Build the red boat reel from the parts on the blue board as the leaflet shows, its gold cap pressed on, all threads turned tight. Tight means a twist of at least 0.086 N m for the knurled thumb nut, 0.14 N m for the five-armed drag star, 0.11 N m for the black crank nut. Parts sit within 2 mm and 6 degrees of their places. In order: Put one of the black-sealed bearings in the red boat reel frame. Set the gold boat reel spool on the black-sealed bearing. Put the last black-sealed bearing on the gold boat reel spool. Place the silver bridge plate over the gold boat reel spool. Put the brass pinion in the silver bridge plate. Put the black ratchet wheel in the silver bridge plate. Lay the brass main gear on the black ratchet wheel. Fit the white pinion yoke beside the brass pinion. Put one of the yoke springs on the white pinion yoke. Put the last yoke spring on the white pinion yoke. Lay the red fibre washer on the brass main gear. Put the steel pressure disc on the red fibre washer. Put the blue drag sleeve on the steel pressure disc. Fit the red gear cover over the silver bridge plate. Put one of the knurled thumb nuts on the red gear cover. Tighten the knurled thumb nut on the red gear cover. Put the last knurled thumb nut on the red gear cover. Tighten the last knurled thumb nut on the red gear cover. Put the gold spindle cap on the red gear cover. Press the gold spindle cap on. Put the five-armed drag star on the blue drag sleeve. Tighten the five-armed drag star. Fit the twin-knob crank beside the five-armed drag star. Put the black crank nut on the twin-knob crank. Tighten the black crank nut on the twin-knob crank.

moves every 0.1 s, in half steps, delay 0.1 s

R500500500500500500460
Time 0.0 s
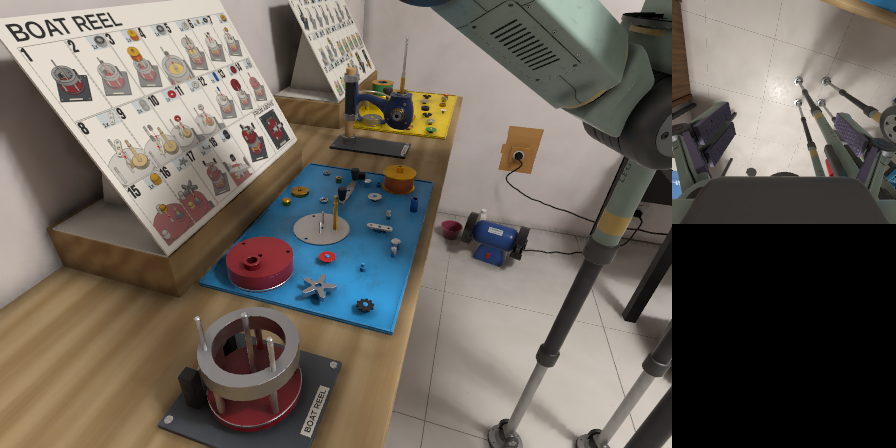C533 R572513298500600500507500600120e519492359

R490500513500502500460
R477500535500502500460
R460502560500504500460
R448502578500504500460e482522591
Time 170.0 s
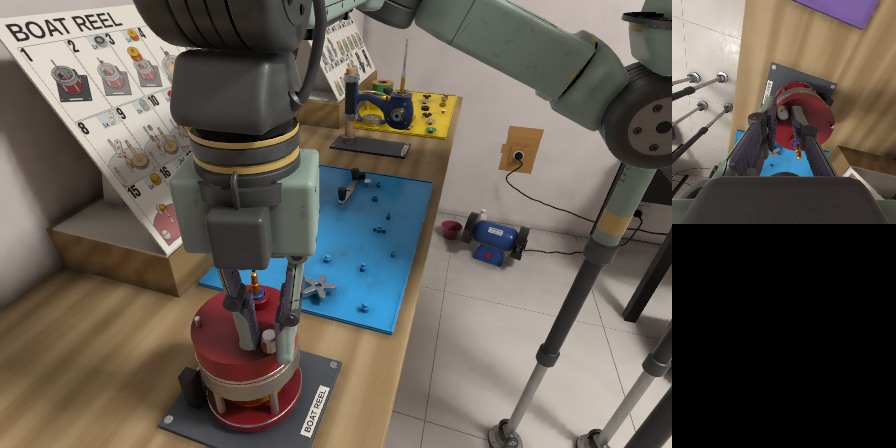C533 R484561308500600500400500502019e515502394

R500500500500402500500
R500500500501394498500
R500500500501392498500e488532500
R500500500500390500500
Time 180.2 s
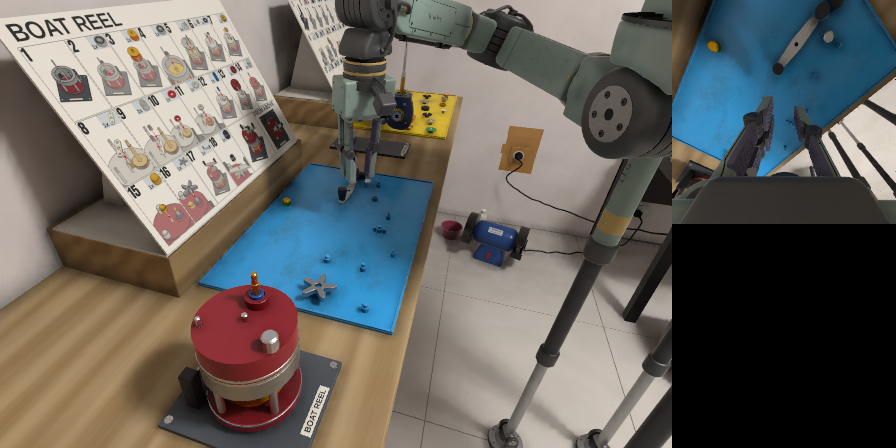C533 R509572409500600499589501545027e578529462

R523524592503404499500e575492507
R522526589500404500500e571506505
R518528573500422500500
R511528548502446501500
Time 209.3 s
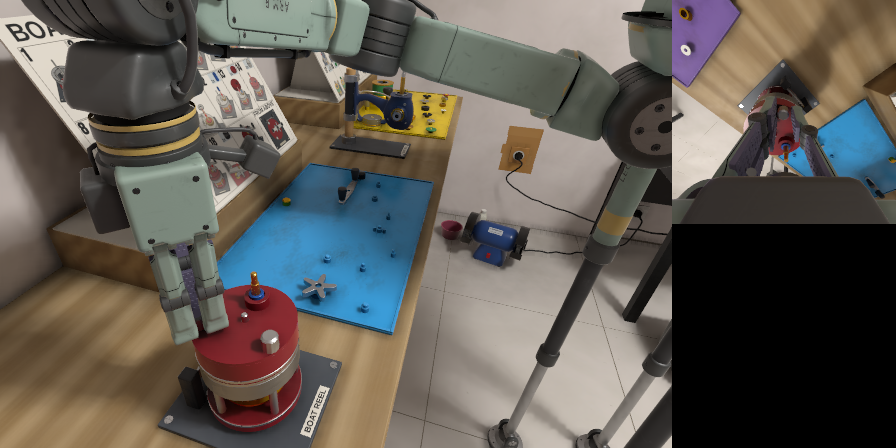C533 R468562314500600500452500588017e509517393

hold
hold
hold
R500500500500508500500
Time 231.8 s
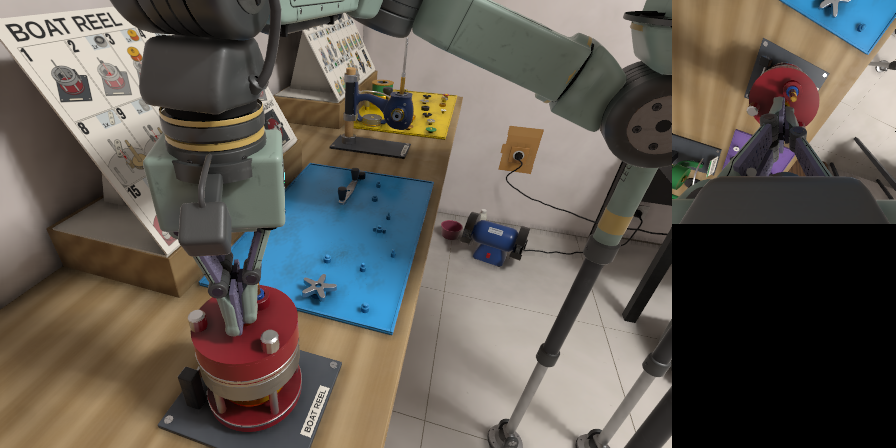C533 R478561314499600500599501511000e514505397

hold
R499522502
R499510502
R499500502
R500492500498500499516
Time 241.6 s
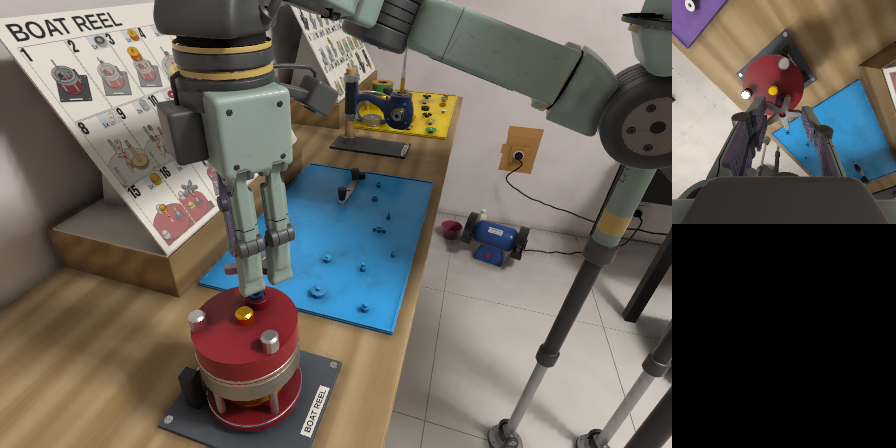C533 R479553322500600500444500583045e514512403

R500518500
R500520500
R500520500
R500516500
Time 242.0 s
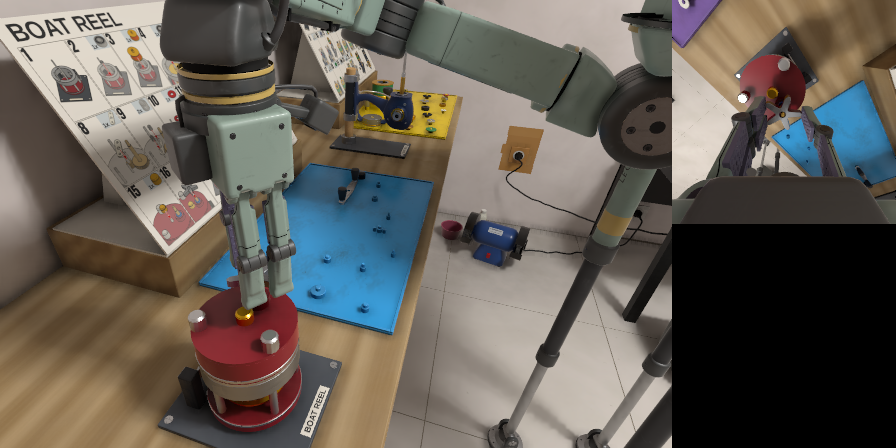C533 R479557322500600500444500583045e514513404

R500512500
hold
hold
R502502501500544500500
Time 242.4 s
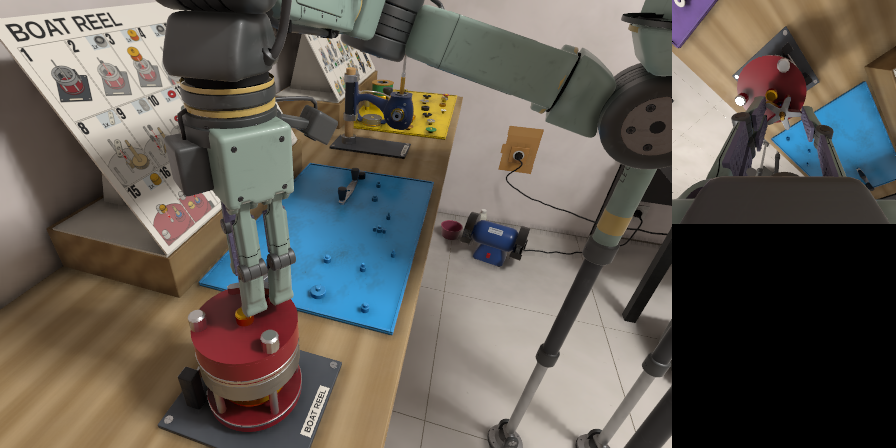C533 R479558322500600500444500583045e514515404

R502502501500586500500
R503502499500602500500
R503502499500606500500
R503502499500604500500
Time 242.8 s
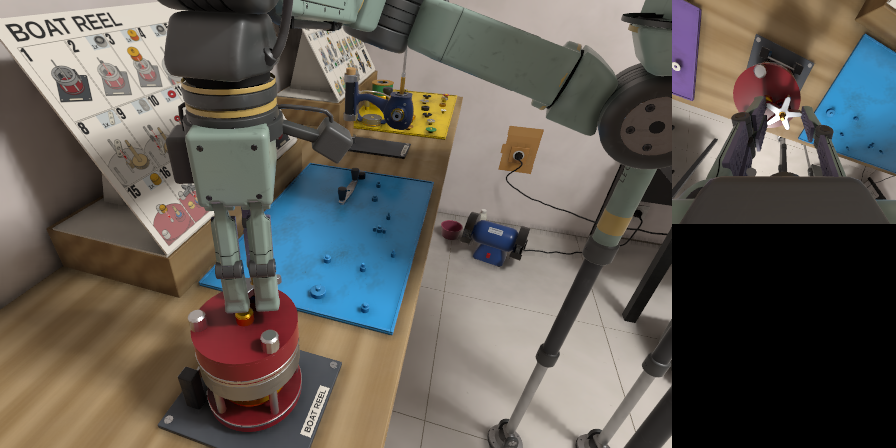C533 R480558322500600500501500600045e514512404

R503502499500604500500
R501502498500608500500
R501502498500604500500
R501502498500604500500e504488500
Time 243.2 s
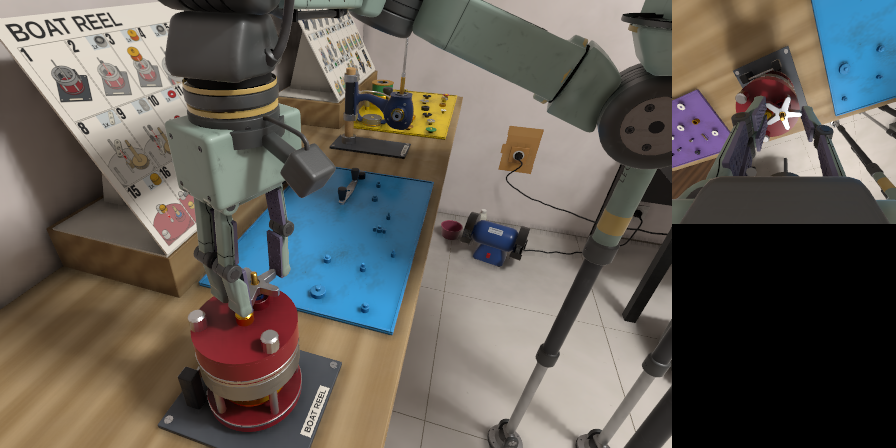C533 R480558322500600500571500570045e516506404

R501502498500606500500e500498500
R501502498500606500500
R501502498500604500500e498504499
R499502497500602500500
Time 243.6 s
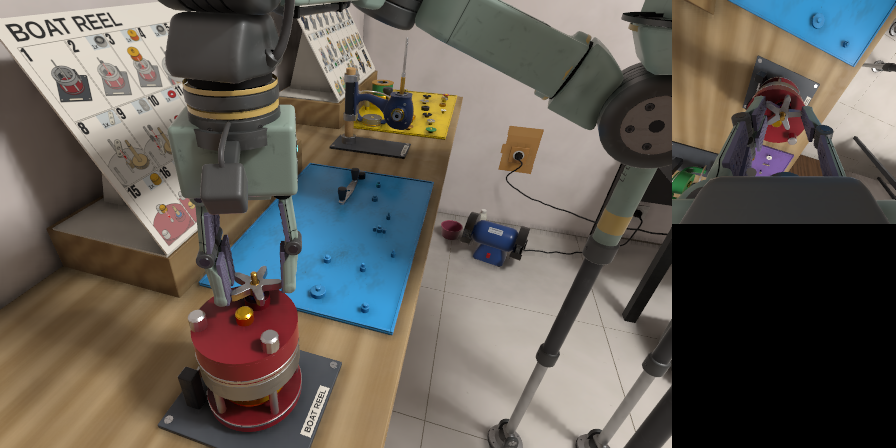C533 R480558322500600500600500499045e517504404

R499502497500604500500e502498501
R498502499500604500500e496510500
R498502499500606500500
R498502499500606500500e499504502
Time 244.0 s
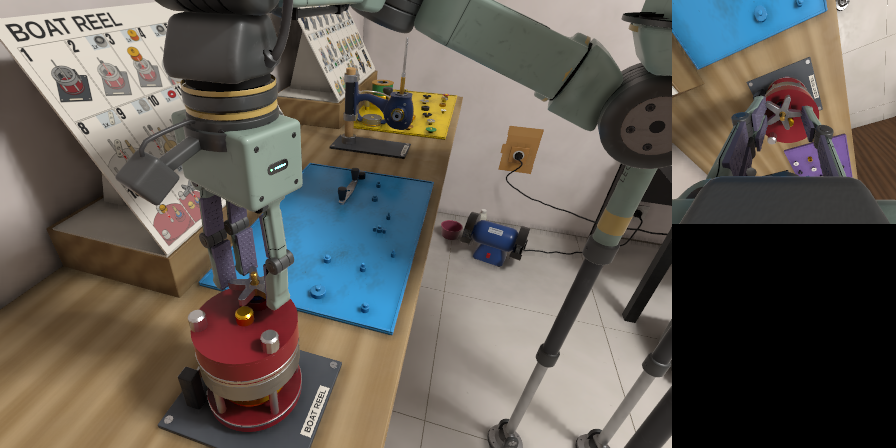C533 R480558321500600500571500429045e517505404

R498502499500606500500e497508501
R498502499500604500500
R498502499500606500500e502498501
R499502502500606500500e497506501
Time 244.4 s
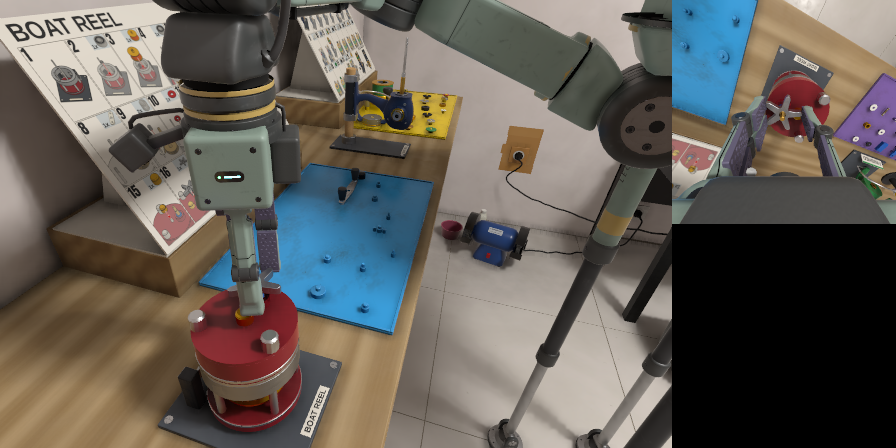C533 R479558321500600500500500400045e517504403

R499502502500604500500
R499502502500604500500e499506502
R499502502500604500500e497508501
R499502502500606500500
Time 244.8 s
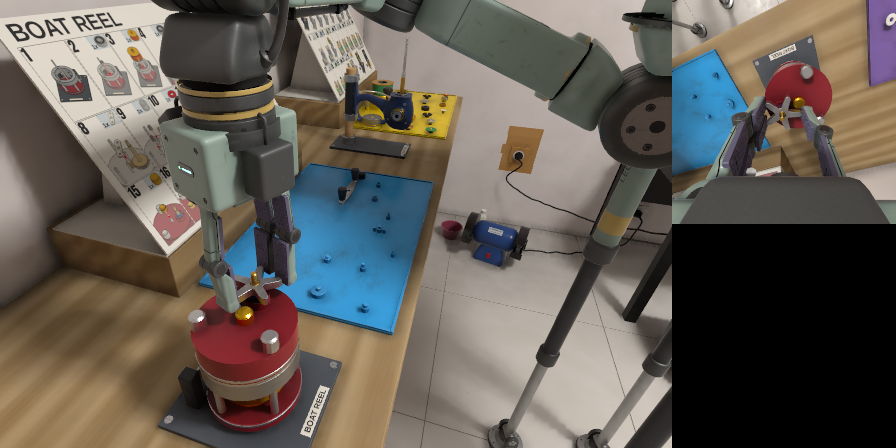C533 R479559321500600500429500430045e517504404

R499502502500598500500
R500502500500562500500
R500502500500522500500
hold
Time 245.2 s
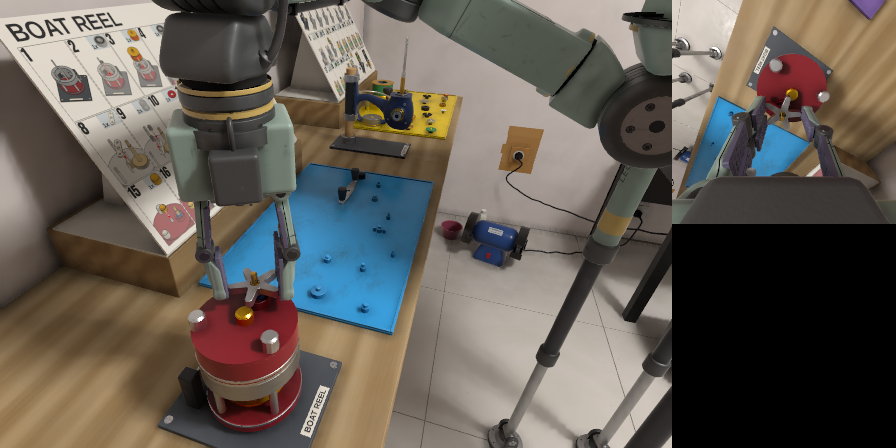C533 R479559322500600500402500479045e518501403

hold
R500502500500500500515
hold
hold
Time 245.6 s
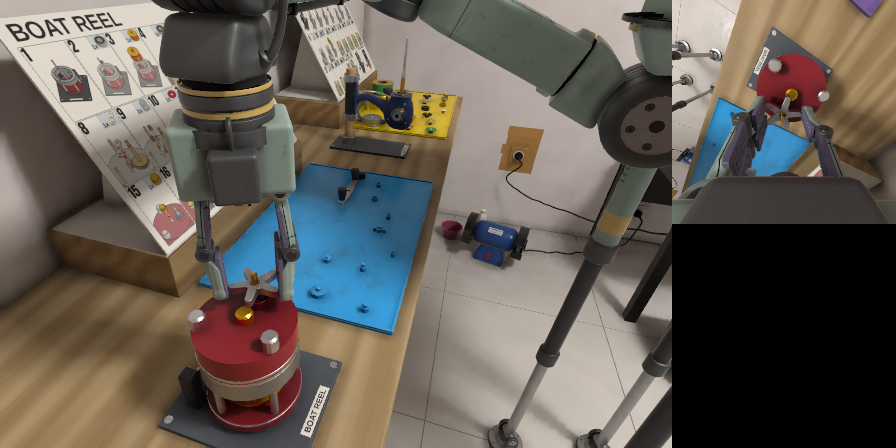C533 R479559322500600500402500480047e518501403

R500500500500498500500
hold
hold
R500500500500476500500
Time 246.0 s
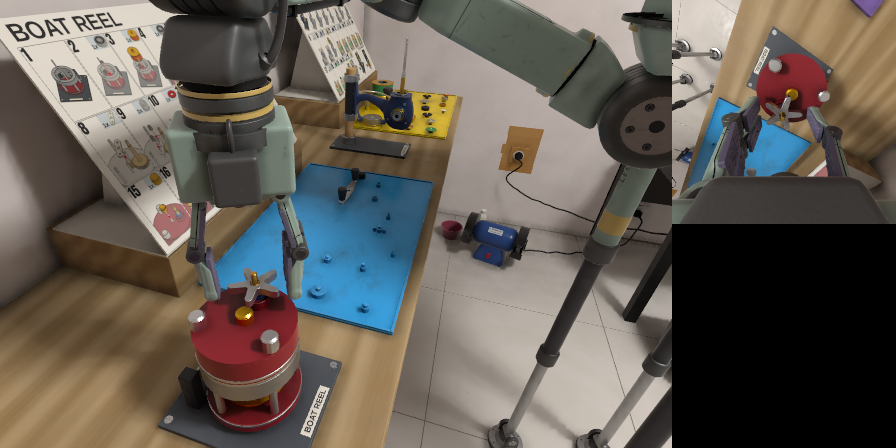C533 R479559322500600500402500479060e518501403

R501500498500432500500
R501500498500400500500
R501500498500392500500
R501500498500392500500e487534502
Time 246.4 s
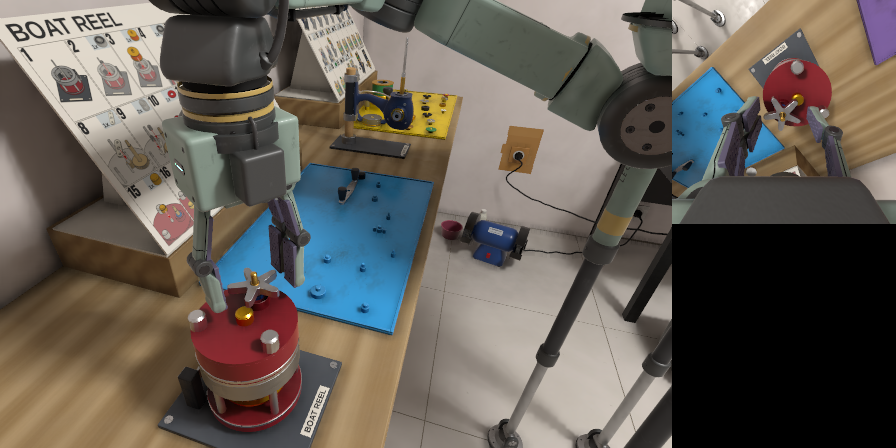C533 R479559322500600500427500432060e517504404

R501500498500390500500
R501500498500390500500
R503500499500390500500
R502502501500388500500
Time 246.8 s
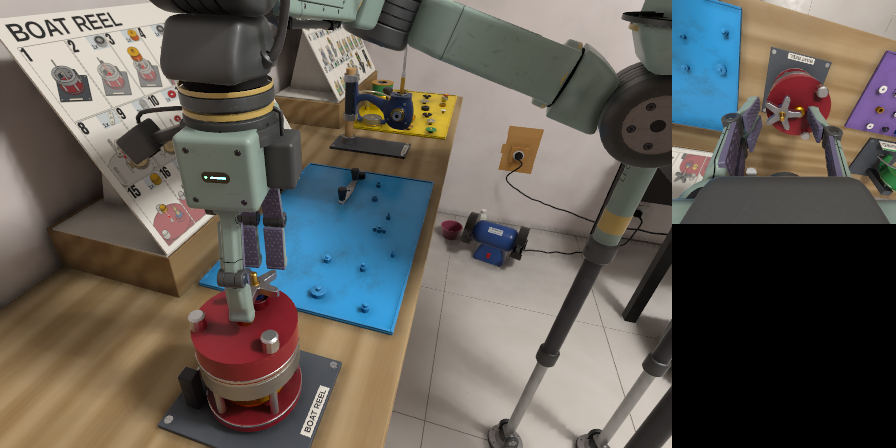C533 R479559321500600500499500400060e514511404

R502500501500388500500
R502500501500388500500
R502500501500388500500e502498501
R502500501500390500500
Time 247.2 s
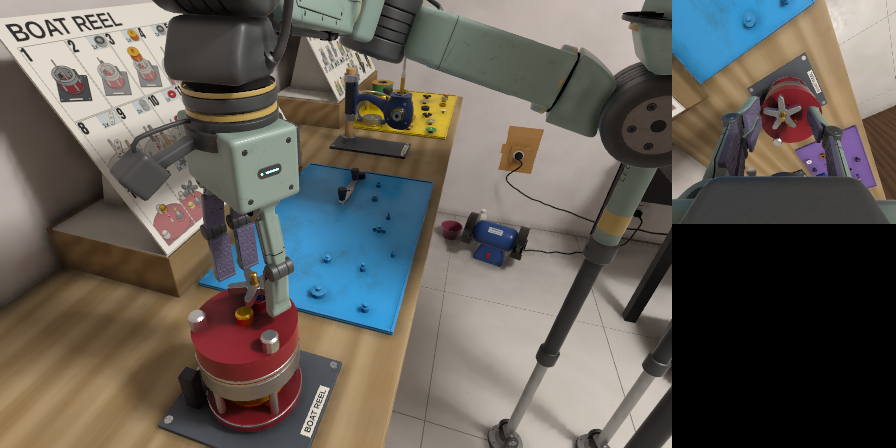C533 R480559321500600500574500432060e513515404

R502500501500390500500
R500500500500390500500e502494501
R499500502500388500500e503488502
R501498503500388500500
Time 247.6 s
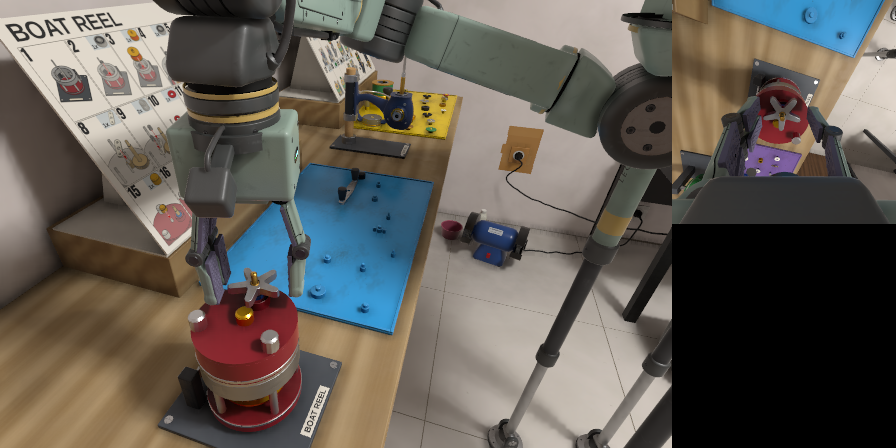C533 R480559322500600500600500507060e513515404

R499500502500390500500
R497502501500392500500e503492502
R499502502500390500500
R499498502500390500500
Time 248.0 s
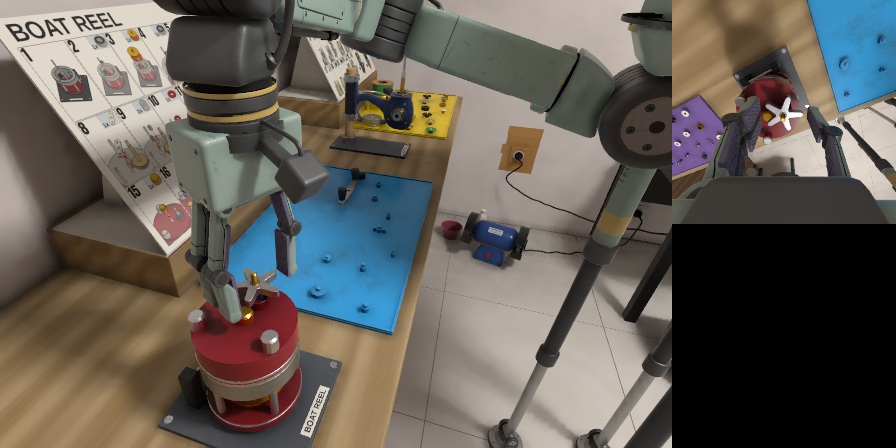C533 R480559322500600500562500579060e513515404

R497500501500392500500e502494501
R497500501500388500500e503486499
R500498500500390500500
R500500500500408500500
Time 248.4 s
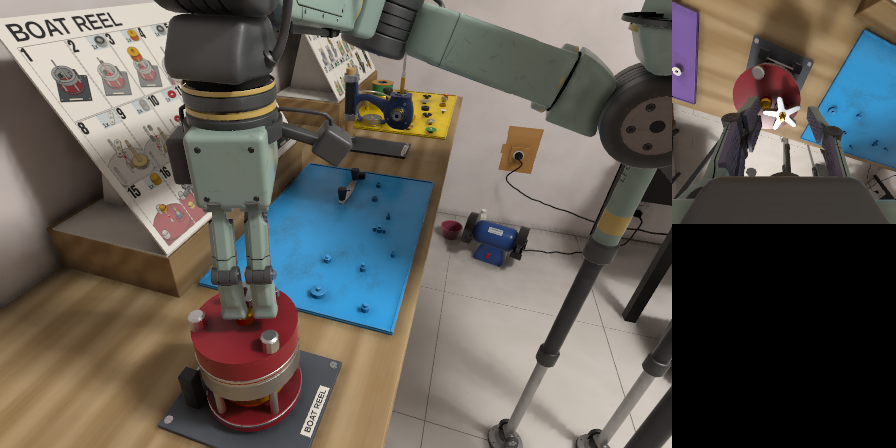C533 R480559322500600500485500599060e514514404

R498502499500444500500
R500500500500474500500
R500500500
hold
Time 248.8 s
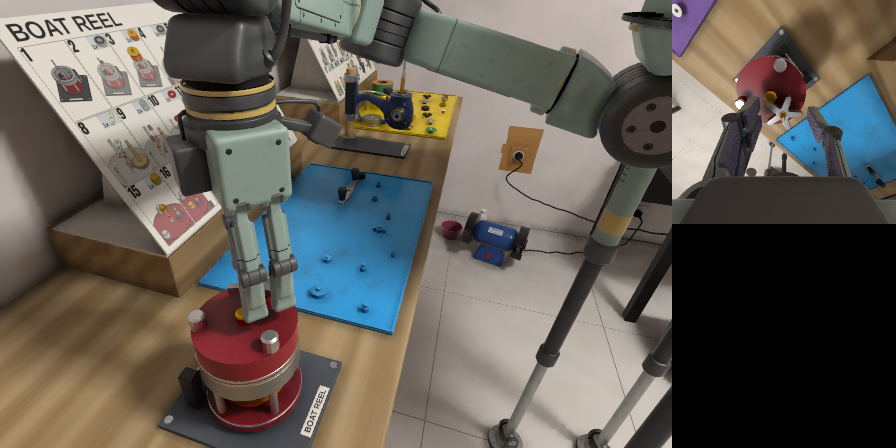C533 R479559322500600500450500586060e513516404

R500500500500500500500
R500500500500500500460
R500500500500500500460
R500500500500500500460
R500500500500500500460
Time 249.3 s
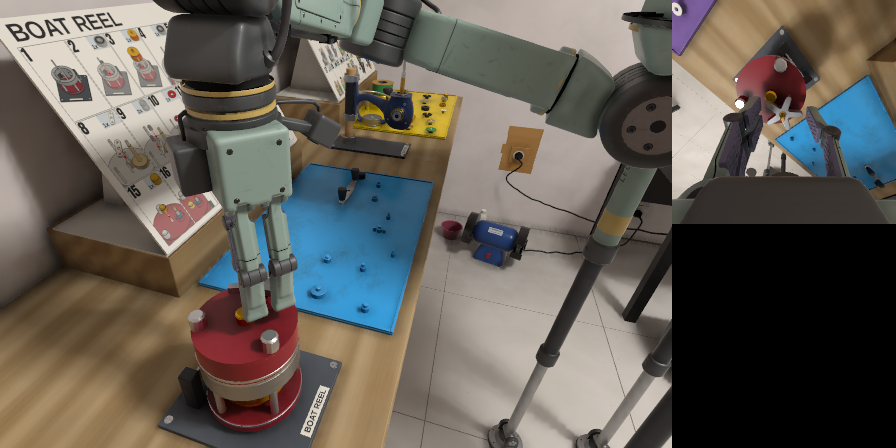C533 R479559322500600500450500586054e513517404

R500500500500500500460
R500500500500500500490
R500500500500500500490
R500500500500500500490
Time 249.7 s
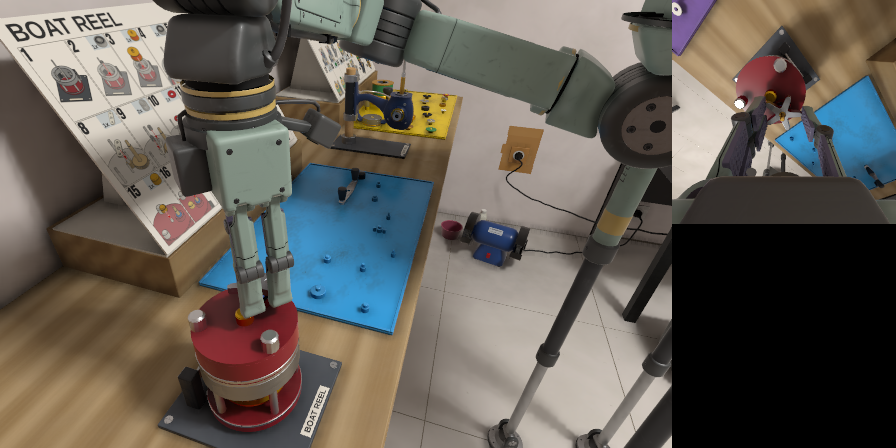C533 R479559322500600500450500586045e513516404

R500500500500524500500
R500500500500564500500
R503500499500592500500
R503500499500602500500
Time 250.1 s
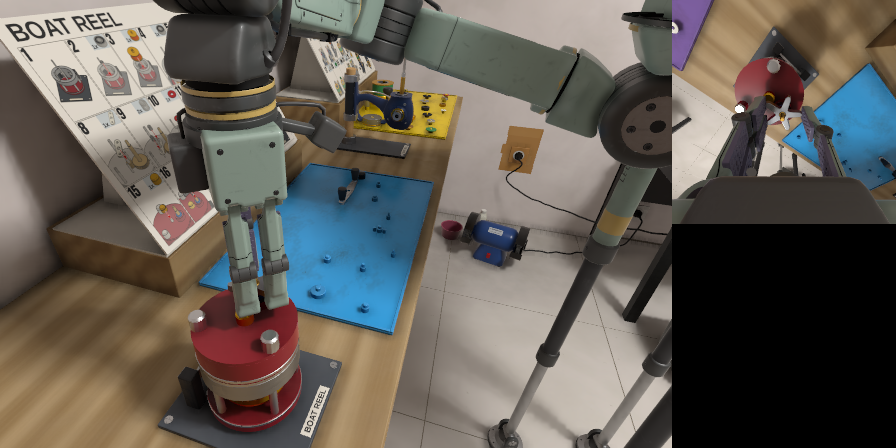C533 R479559322500600500478500598045e514514405

R503500499500604500500
R501500498500604500500
R501500498500604500500
R501500498500604500500
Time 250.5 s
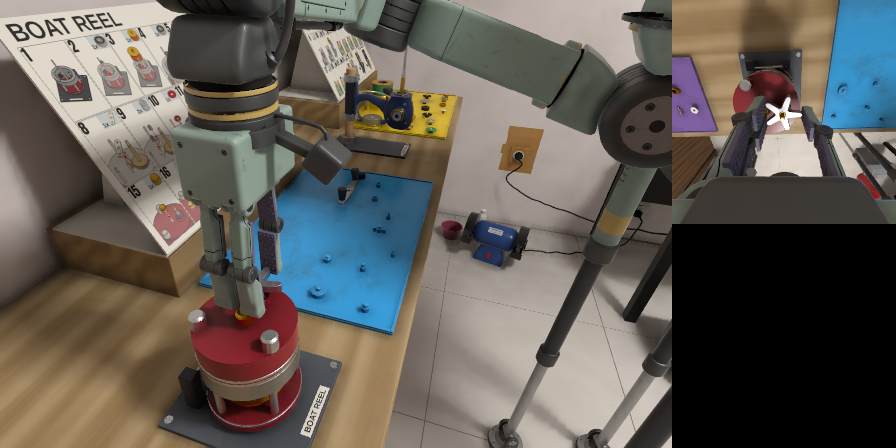C533 R480559322500600500553500585045e515509405

R501500498500602500500
R501500498500604500500
R501500498500602500500e504490498
R501500498500602500500e500500500
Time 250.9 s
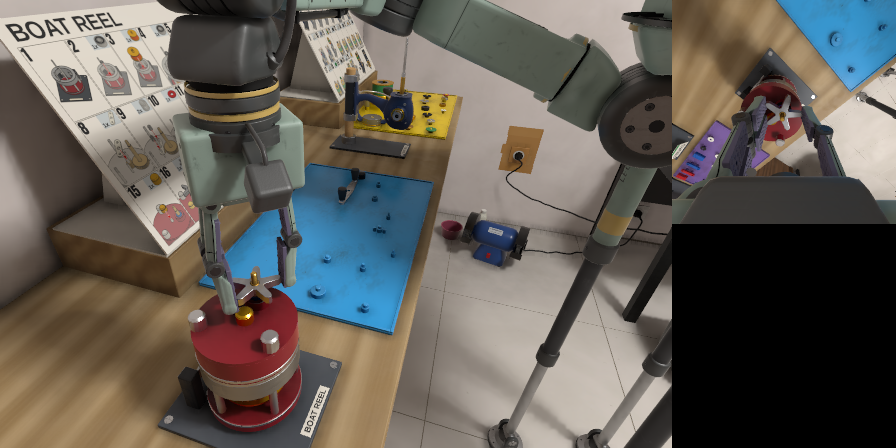C533 R480559322500600500594500533045e517505404

R500500500500604500500
R498500499500604500500e500500500
R498500499500604500500e498506499
R498500499500604500500
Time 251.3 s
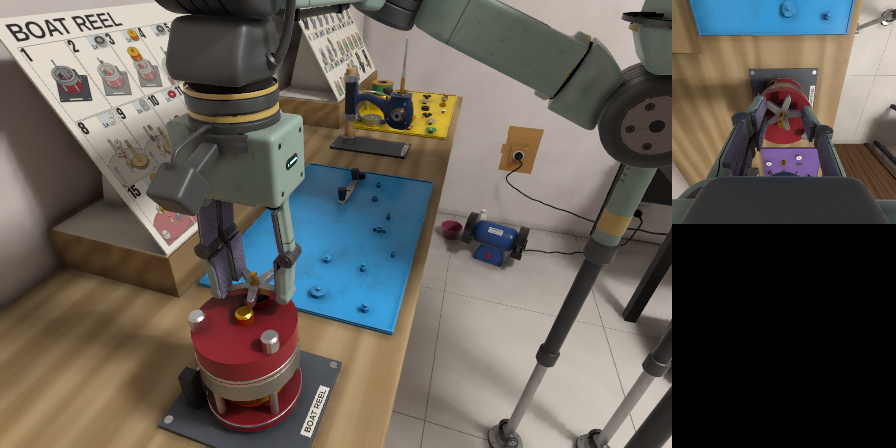C533 R480559321500600500591500458045e517504404

R498500499500602500500e499504502
R500500500500604500500
R500500500500602500500e500500500
R500500500500602500500e496510502
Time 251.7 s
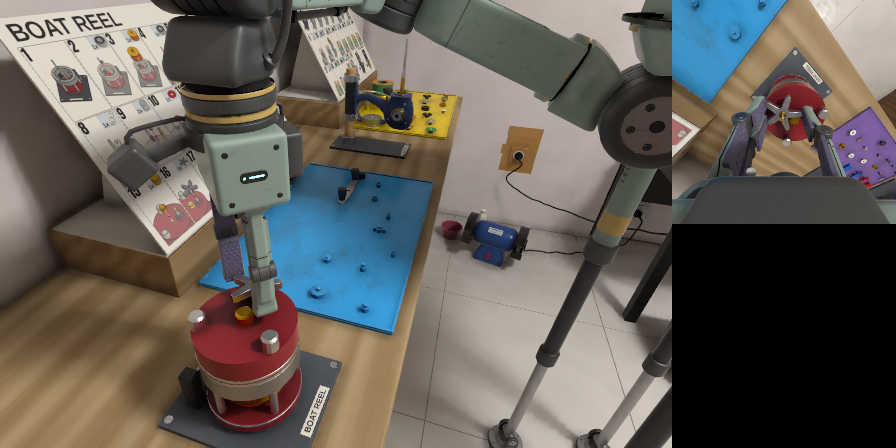C533 R480559321500600500535500406045e517504403

R499500502500604500500
R499500502500604500500e502496501
R499500502500602500500e499506502
R499500502500604500500
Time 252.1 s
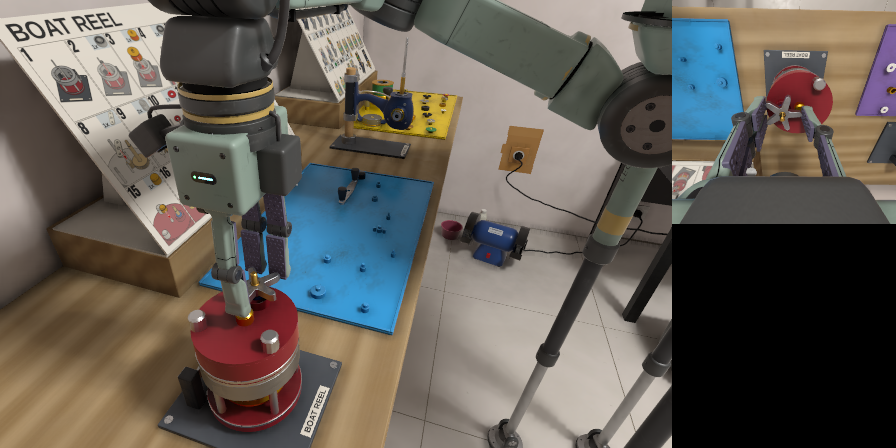C533 R479559321500600500461500408045e517504403

R499500502500606500500e499504502
R499500502500604500500e498508503
R500500500500580500500
R500500500500540500500
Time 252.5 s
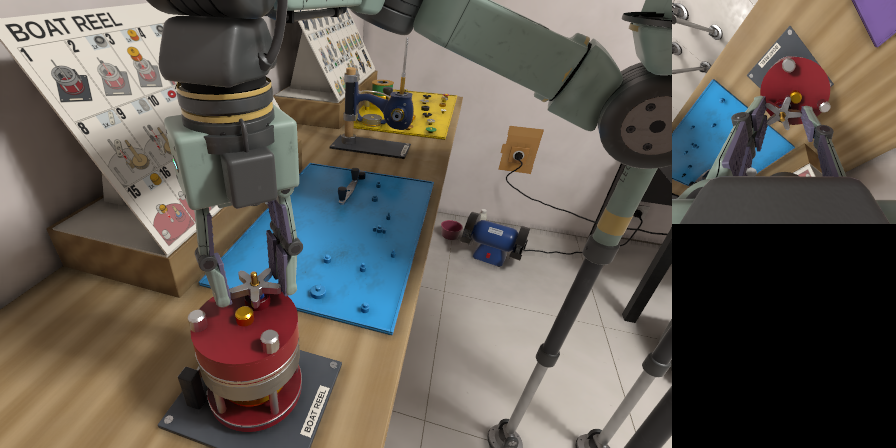C533 R479559322500600500408500462045e516505404

hold
hold
R500500500500500500515
hold
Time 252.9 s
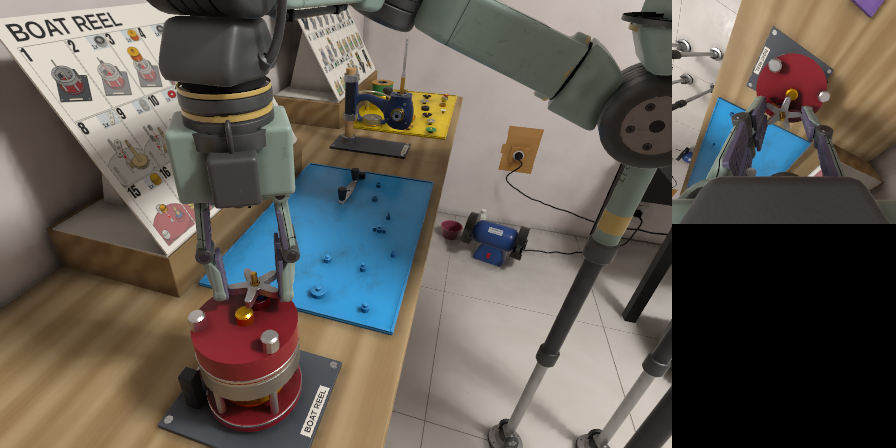C533 R479559322500600500402500479045e517504404

hold
hold
R500500500500492500500
R501500498500454500500
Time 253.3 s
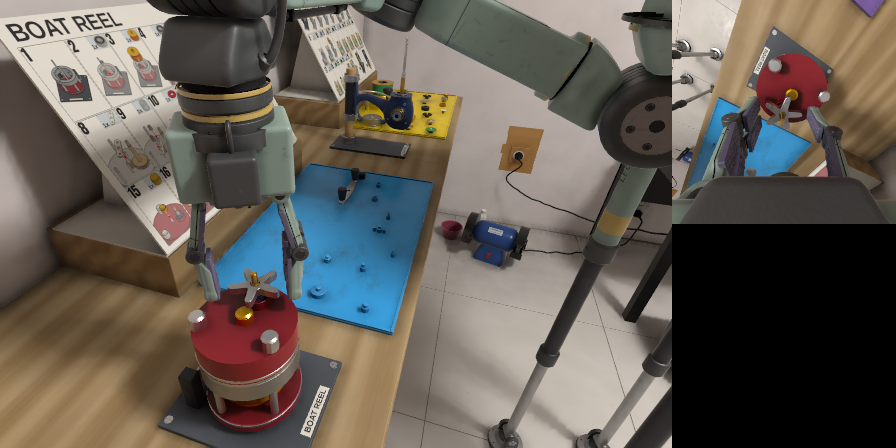C533 R479559322500600500402500478060e517504404

R501500498500414500500
R501500498500394500500
R501500498500390500500e490532501
R501500498499390502500
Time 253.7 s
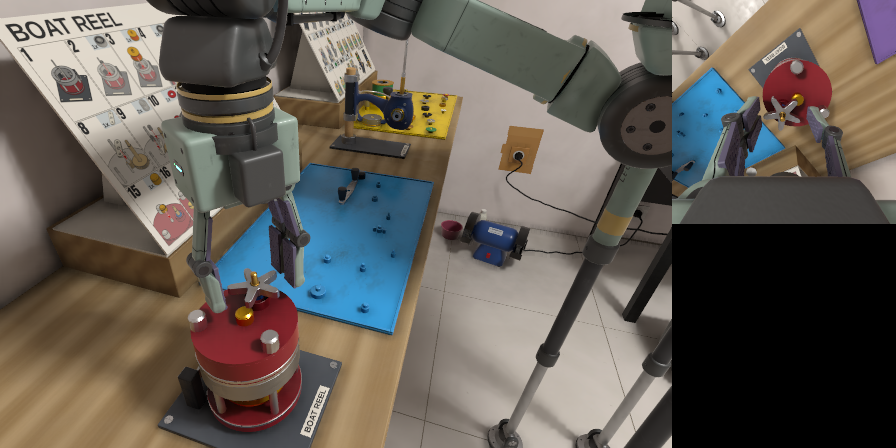C533 R479559321500600500427500432060e515508404

R503500499500392500500
R502500501500390500500
R501500498500388500500
R502502501500388500500
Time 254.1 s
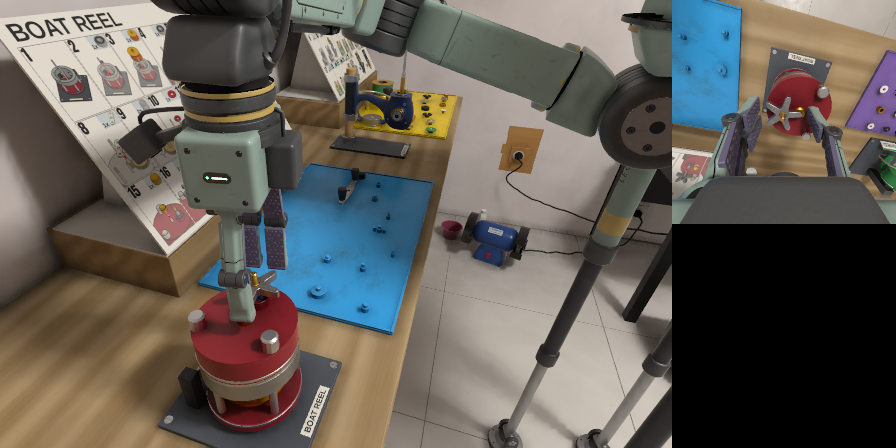C533 R479559321500600500499500400060e514513404

R502500501500392500500e500498500
R502500501500392500500
R502500501500388500500
R502500501500390500500e503490502
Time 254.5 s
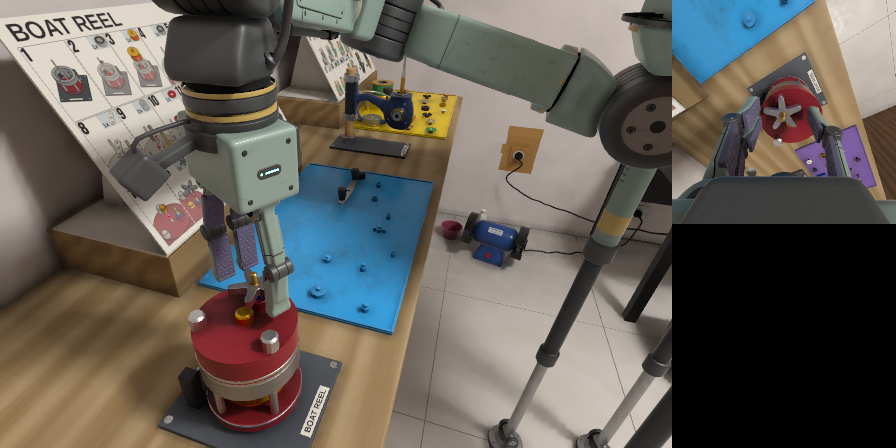C533 R480559322500600500573500432060e513515404

R499500502500392500500
R502498501500392500500
R500500500500390500500e499508502
R499502502500390500500e505486503
